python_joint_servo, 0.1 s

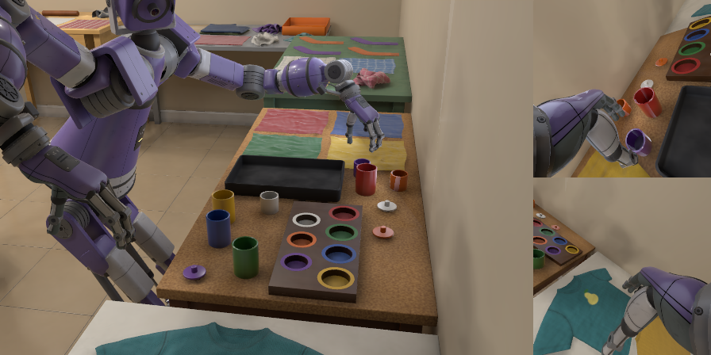R joints 49 141 -71 86 3 53 102, 228 -637 1119, 0 0 -100, 100 0 0, 96, tips 15 -12 123, 21 106 124, 4 106 125, -13 107 122. L joints 75 42 -34 79 66 -70 -19, 618 255 909, 0 0 -100, -81 58 0, 69, tips 15 -5 125, 24 -89 126, 6 -88 125, -10 -40 65. Torso joints 426. Base. Camera 613 -1281 1541, -16 88 -44, 99 17 -2
right.servo_j([0.848, 2.459, -1.245, 1.495, 0.059, 0.927, 1.786])
right.gripper.move(0.096)
right.move_thumb(0.015, -0.012, 0.123)
right.move_index(0.021, 0.106, 0.124)
right.move_middle(0.004, 0.106, 0.125)
right.move_ring(-0.013, 0.107, 0.122)
left.servo_j([1.300, 0.726, -0.597, 1.372, 1.155, -1.218, -0.333])
left.gripper.move(0.069)
left.move_thumb(0.015, -0.005, 0.125)
left.move_index(0.024, -0.089, 0.126)
left.move_middle(0.006, -0.088, 0.125)
left.move_ring(-0.010, -0.040, 0.065)
torso.move(0.426)
base.move(0.000, 0.000, 0.000)

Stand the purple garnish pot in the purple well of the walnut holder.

left.servo_j([1.266, 0.708, -0.602, 1.333, 1.144, -1.167, -0.368])
left.gripper.move(0.065)
left.move_thumb(0.015, -0.008, 0.125)
left.move_index(0.024, -0.087, 0.126)
left.move_middle(0.006, -0.085, 0.125)
left.move_ring(-0.010, -0.040, 0.064)
